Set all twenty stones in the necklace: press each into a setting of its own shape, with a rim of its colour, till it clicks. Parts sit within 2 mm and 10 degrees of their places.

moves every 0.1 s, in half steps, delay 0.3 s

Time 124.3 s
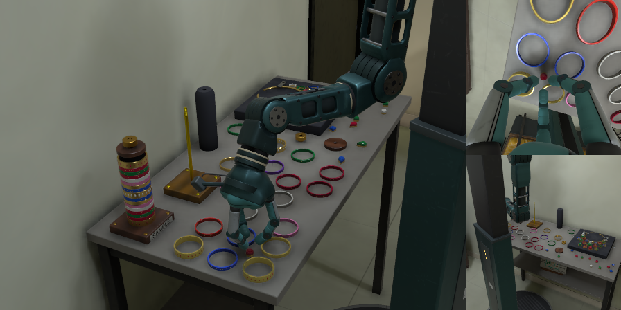C529 R500672479500600500557500582020t500482652i516509653m484509652e567610526

R502524500
R500516500
hold
hold
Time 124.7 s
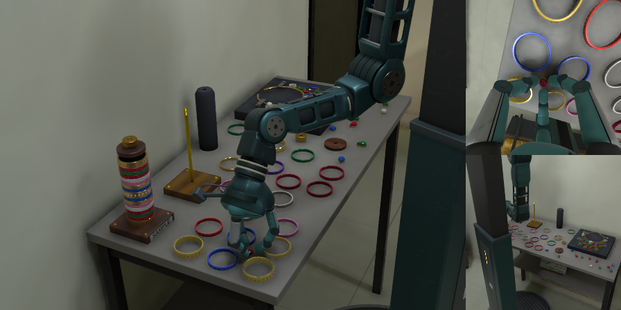C529 R500677479500600500556500583020t500482652i516509653m484509652e567610526

hold
Rt500505500i496498500m504498500
hold
Rt500505500i496497500m504498500
Rt500501499i499499499m501499499
Rt500504498i495497497m505497497
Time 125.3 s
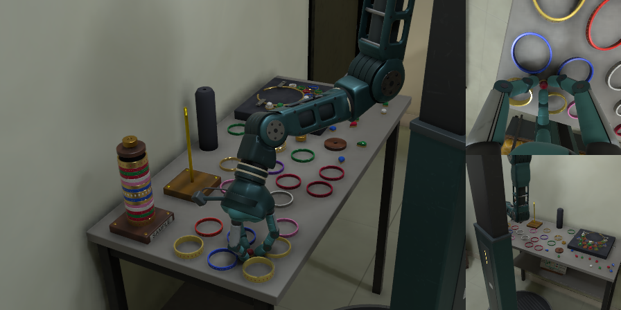C529 R500678479500600500556500583017t500483652i515509652m485509652e567610526

Rt500507496i491495495m509495495
R500502500
Rt500506497
hold
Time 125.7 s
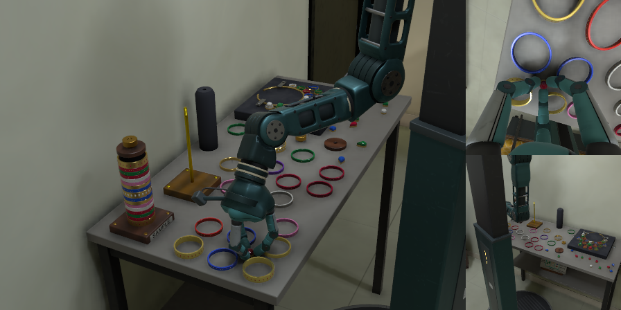C529 R500678479500600500556500583012t500486652i512507652m487507652e567610526

hold
R500478500
R501456506
R506446540500502500500
R514452577500504498500
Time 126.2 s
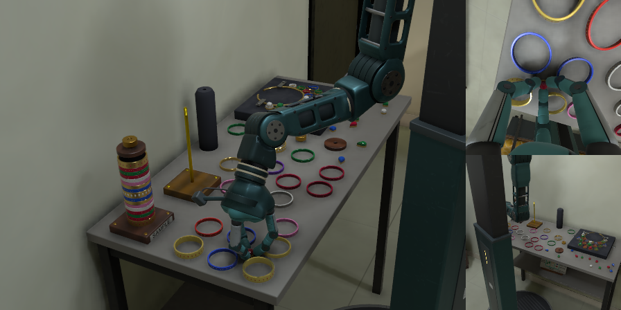C529 R500678479500600500556500583011t500486652i512507652m488507652e567610526

R518460602502504498500
R519468612502504498500
R522476616502504498500
R522484616504506497500
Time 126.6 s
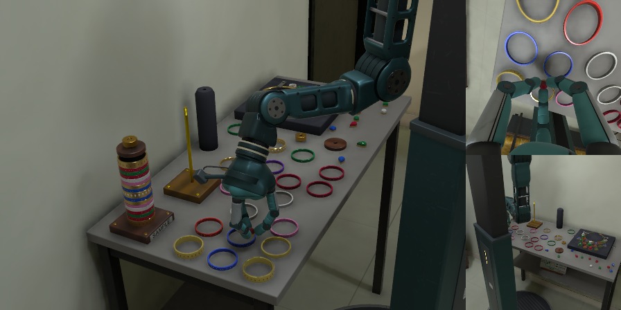C529 R502667490500600500557500582011t500486652i512507652m488507652e575610530

R520490616
R520494618504504497500
R522496618504506499500
R525498620504506499500
